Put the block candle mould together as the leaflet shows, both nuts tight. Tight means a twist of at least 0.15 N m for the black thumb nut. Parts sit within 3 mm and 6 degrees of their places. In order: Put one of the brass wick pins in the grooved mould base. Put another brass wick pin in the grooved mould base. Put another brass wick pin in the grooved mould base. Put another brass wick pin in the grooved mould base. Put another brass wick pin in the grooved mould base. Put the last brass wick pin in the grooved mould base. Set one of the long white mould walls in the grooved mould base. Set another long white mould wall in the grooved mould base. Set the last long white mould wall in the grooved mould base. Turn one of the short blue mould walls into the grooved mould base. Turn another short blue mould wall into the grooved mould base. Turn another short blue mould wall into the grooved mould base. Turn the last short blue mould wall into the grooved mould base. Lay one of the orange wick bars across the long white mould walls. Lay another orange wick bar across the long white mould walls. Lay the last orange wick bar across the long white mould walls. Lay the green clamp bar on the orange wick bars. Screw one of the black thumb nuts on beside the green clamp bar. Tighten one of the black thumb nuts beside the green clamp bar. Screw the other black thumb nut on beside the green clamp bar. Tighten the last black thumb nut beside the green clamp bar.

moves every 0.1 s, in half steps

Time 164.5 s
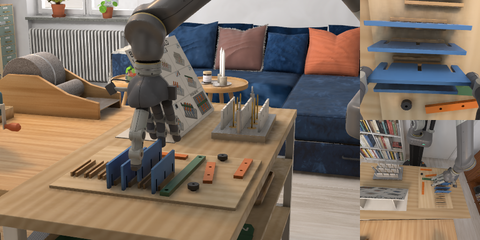C515 R483598559500600501531499595140t500417677i530608670m500580679r470608670e569476559

R532432553500520500500
R544450576500530500500i500499501r500499501
R552468587499534497500
R554478591501536498500
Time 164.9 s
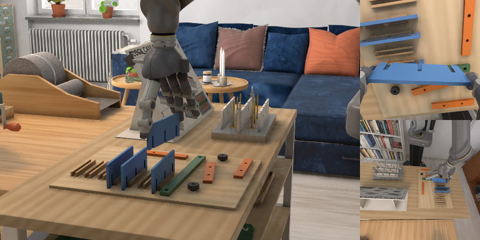C515 R493584575500600501551499586139t500417677i530608670m500580680r470608670e578466565

R555486589501536498500
R557486590501536498500
R554486591501536498500
R554486591501536498500
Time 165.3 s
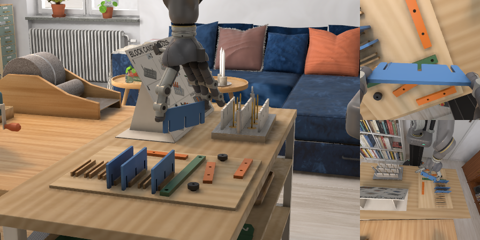C515 R505581595500600501573499568139t500417677i530606672m500580680r470606672e586460571

R554486591501534498500
R555486589501534498500
R554486591500536500500
R555488589500536500500
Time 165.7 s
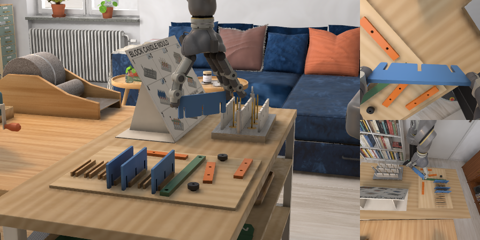C515 R517578615501600500589499546139t500417677i530606672m500580680r470606672e592457577

R556486592501536498500
R554486591501536498500
R555486589501536498500
R555486589501536498500
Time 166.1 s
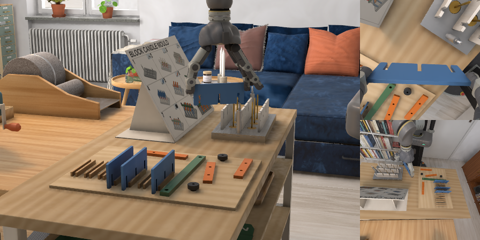C515 R529575635501600500598499519139t500417677i530606672m500580680r470606672e595455582

R554486591501534498500
R554488591501534498500
R555492589500536500500
R555500589500536500500
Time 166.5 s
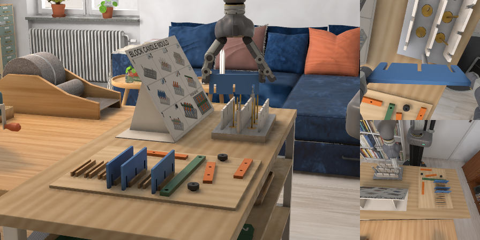C515 R542572655501600499600499491139t500417677i530606672m500580680r470606672e595455588

R548522581501532498500
R538546563501524498500
R521552535503514499500
R508546514
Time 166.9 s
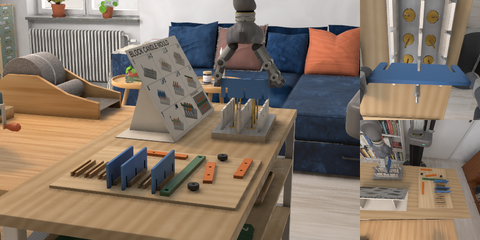C515 R550580669502600499596498473139t500417677i530606672m500580680r470606672e588460594

R502526501
R500508500500500500500
hold
hold
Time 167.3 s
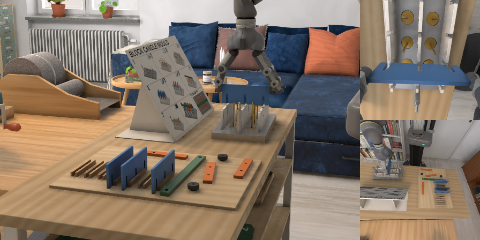C515 R550584670502600499596498472139t500417677i530606672m500580680r470606672e586461595

hold
hold
R498504499502500501500
R497510498
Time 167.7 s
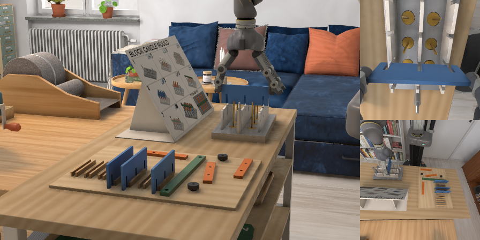C515 R550584670502600500596498472139t500417677i530606672m500580680r470606672e586461595

R498518499
R500524500
R502530501
R500532500
